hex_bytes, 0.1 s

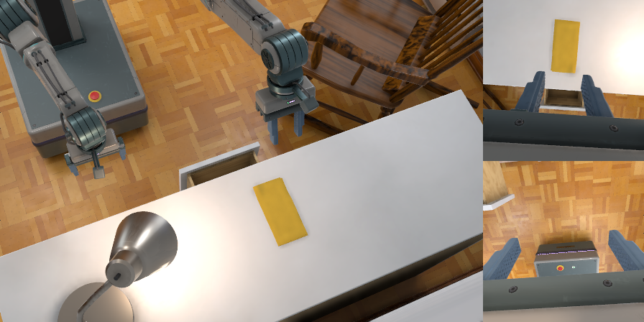R -236 1387 558, 0 100 0, -92 0 -39, 110. L 191 1103 523, 15 92 -36, -92 0 -39, 45. Camera 2216, 8 92 38, 100 -9 0

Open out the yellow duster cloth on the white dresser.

80380587A8008008000007CE7FF875800800800980
